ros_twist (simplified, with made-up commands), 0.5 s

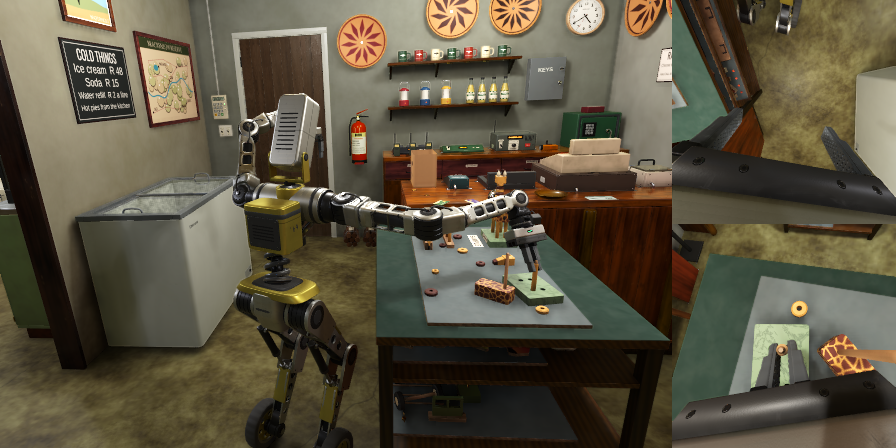R 157 -801 110, -32 -38 -87, -77 64 0, 12. L 448 191 368, 0 0 -100, 0 100 0, 110. Base. Camera -1117 -907 635, 81 50 -30, 52 -86 -5

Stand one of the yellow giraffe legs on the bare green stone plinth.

right_twist: {linear: {x: -0.003, y: -0.004, z: -0.039}, angular: {x: 0.00, y: 0.00, z: -0.01}}
right_gripper: {position: 0.000}
left_twist: {linear: {x: 0.000, y: 0.000, z: 0.000}, angular: {x: 0.00, y: 0.00, z: 0.00}}
left_gripper: {position: 0.110}
cmd_vel: {linear: {x: 0.000, y: 0.000}, angular: {z: 0.000}}
